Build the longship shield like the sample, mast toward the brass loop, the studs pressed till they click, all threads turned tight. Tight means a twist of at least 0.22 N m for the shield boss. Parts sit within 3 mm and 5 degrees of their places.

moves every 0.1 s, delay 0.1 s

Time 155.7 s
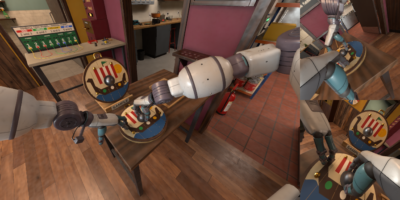C541 R490627358500600499432500574048t521525653i530590655m505595655e615525334 L455628330503600504422505438119t521514652i530370654m506370654e362510253 E477541

R499501502501552499500e458510521
R499501503500556498500
R500501503500558498500e440511523 Lm499502502
R500502502500559498500e436506521
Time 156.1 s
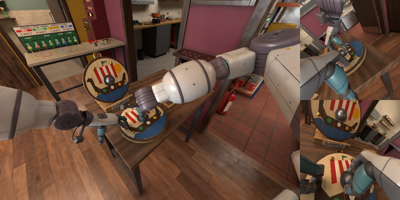C541 R490626359500600500510500599048t521524653i530590655m505594654e595531343 L455628330503600504422505438119t521514652i530370654m506370654e362509252 E477541

R500501502500559498500e440507516
R500501502499558498500e449514512 Le505500508
R500502502498555498500e455507508
R501502501498546498500e463495506 Lm500503501
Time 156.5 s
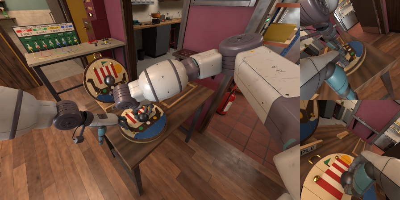C541 R491626360500600500573500568048t520524653i530590655m505595655e579533347 L455628330503600504421505438119t521514652i530370654m506370655e362509253 E477541

R500502501498534499500e475492503 Lm500502501
R500502500499518499500 Lm500502501
hold
Rt502510499i500494499m501494499
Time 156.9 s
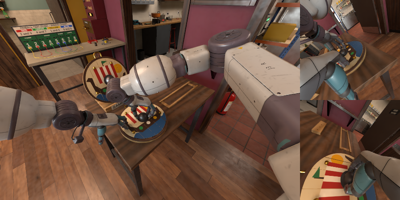C541 R491626360501600500594499534047t520525653i530590654m505595655e568531349 L455627330503600504422505438119t521514652i530370654m506369654e362510252 E477541

R500502500498500500500
Rt501506499i500496499m501496499 Lm500503502
R500502500498499500500t500501500i500499500m500499500
R500502500499498500500t500499500i500501500m499500500
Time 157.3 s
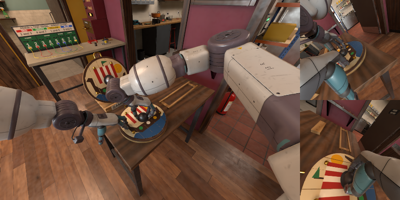C541 R491626360501600499594499534048t520525653i530590654m505595655e568531349 L455627330503600504422505438119t521514652i530370654m505369655e362510252 E477541

R500502500499497500500t500499500m500501500 Lm501503501
R500502500499494500500t500499500i500502500m500502500
R500502500498486500500t500499500i500502500
R500501500499475500500t500496500i500505500m500504500e511491498
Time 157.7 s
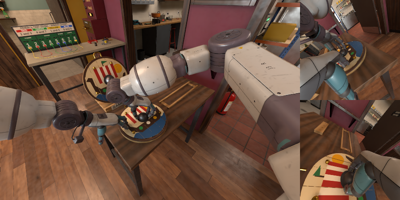C541 R491626359501600499590500543050t520523653i529591654m505597655e570530349 L455627330503600504422505438119t521514652i530370654m506369654e362510252 E477541

R500501501499460500500i500506501
R499500500500448500500t500496500i500506501m500501500e531480493
R500500499500442500500i500503500m500499499 Lm500504502e506498508
R500499499500441501500t501499500e550482487
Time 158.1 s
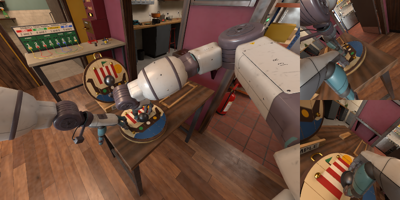C541 R490627360502600500544499590059t520519653i530597655m505599655e581525346 L455629330503600504422505438119t521514652i530370654m507370654e363510253 E477541

R502503498500442500500m501498500
R499497500500442502500e561489479 Lm500503502
R501500499499443502500
R502500499499445502500e551490477
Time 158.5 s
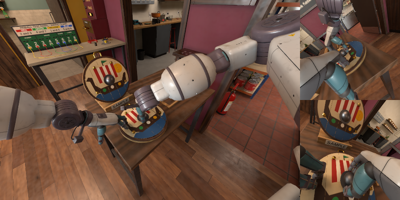C541 R490626358502600500464500593058t521519653i530597655m506597655e602519339 L455627330503600504422505438119t521514652i530370654m506369655e362509252 E477541

R502501499499450502500 Lm500504501
R500500500498454502500e513475488 Lm500503501
R500500501499461501500
R500499503499473501500
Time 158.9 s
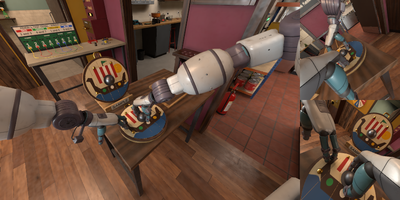C541 R490626357501600501414500551058t521519653i530597655m506597655e609510334 L455628330503600504422505438119t521514652i530370654m506370654e362509252 E477541

R501501502499482501500
R500499502499486501500e487481500
R500500502499486500500e494491500
R501501502499486500500e497501501
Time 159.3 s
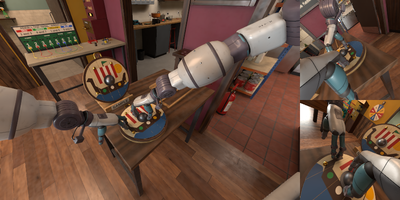C541 R491626358500600500404500530058t521519653i530597655m506597655e605503334 L455628330503600504422505438119t521514652i530370654m506369654e362509253 E477541

R501502502500486500500 Lm500504502
R499501501500486500500
R499502500500484500500e522542501
R501501501499479500500
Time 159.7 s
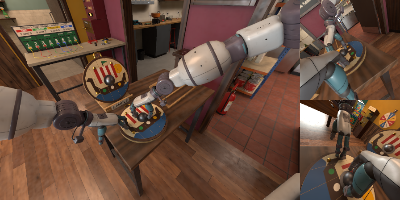C541 R490626358500600500400500509058t521519653i530597655m506597655e609510334 L456628330503600504422505438119t521514652i530370654m506369654e362509252 E477541

R503501502499476500500
R502501501499475500500
R500501500500474501500
R500501501500467500500
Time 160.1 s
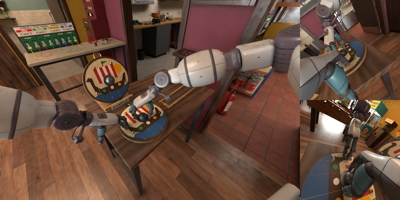C541 R491626357500600500402500479058t521519653i530598655m506597655e613523335 L455628330503600504422505438119t521514652i530370654m506370655e362509252 E477541

R501501502500459500500e475521514
R500502502499452499500
R500502502500446499500e454512520
R499502502500443499500e444505521
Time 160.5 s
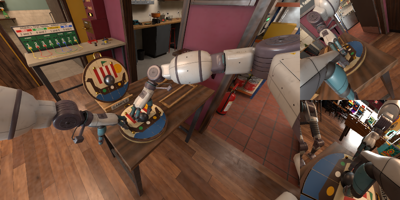C541 R492626358499600499432499427058t521519653i530598655m506597655e605533339 L455627330503600504422505438119t521514652i530370654m506370655e362509252 E477541

R499501503500442498500
R499501503501442498500e441498516
R500502503501442498500
R499500504501442498500e447486509
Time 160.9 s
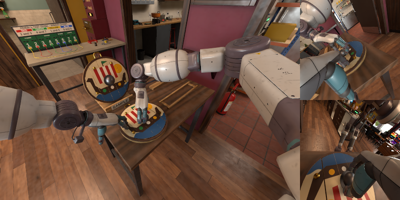C541 R492626358498600499517499402058t521519653i530598655m506597655e580535347 L455628330503600504422505438119t521514652i530370654m506370655e362509252 E477541

R499502503502442498500e453482506
R498501503502446498500
R499501502502456498500e474489502
R500501503502470498500
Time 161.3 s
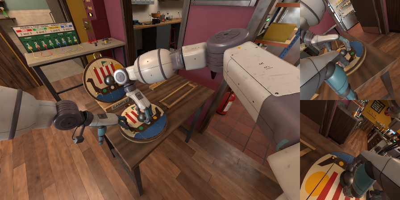C541 R491626359499600498579500439058t521519653i530598655m506597655e566530349 L456627330503600504422505438119t521514652i530370654m506369655e362509252 E477541

R500501503502485499500
R499500502501495499500
hold
hold
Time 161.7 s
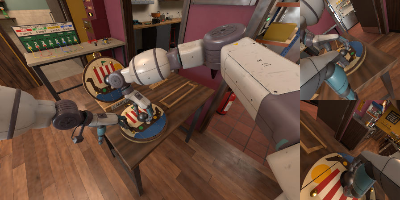C541 R491625359500600499587499451058t521519653i530598655m506597655e564528349 L455627330503600504422505438119t521514652i530370654m506370655e362509252 E477541

R500501501500501500500t500503500i500497500m500496500
R500501501500502500500t500505500i500495500m500494500 Lm500504501
R500501501500502500500t500505500
R500501502500504500500t500505500i500495500m500499499
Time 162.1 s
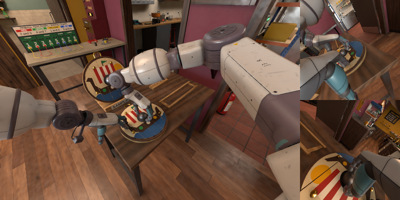C541 R492625359500600499586499449052t521522653i530594655m506595655e564528349 L455627330503600504422505438119t521514652i530370654m506370654e362509252 E477541

R500501502500512500500t500504500i500495500m500500499e502502500
R500502501500523500500t500499500i500495500
R501501500500538501500t500501500i500499500m500498500e518507499
R501502499500550501500t501504499i500497499m500497499e527508498
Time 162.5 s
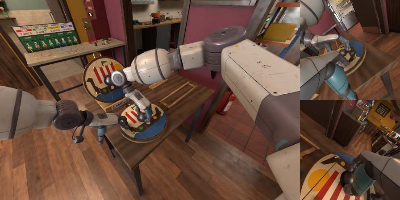C541 R492626359500600500572499431050t521523654i530591655m506595655e565529349 L455628330503600504422505438119t521514652i530370654m506369654e362509252 E477541

R501501500500557500500t501508499i500495499m500496499
R500502499499558500500t501510498i500494499e545509493
R500501500499558501500e550503490
R500501500500558502500i500494499m500496499
